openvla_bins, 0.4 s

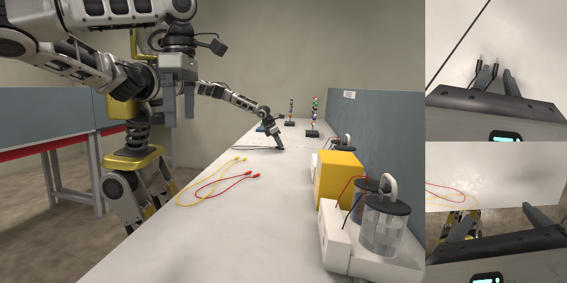R -66 -52 483, 0 97 23, -19 23 -95, 110. L 380 16 1293, 50 84 21, 3 23 -97, 32. Base. Camera 350, 0 -97 -23

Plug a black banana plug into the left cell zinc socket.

128 128 128 128 128 128 255 130 139 130 128 128 128 75 128 128 128
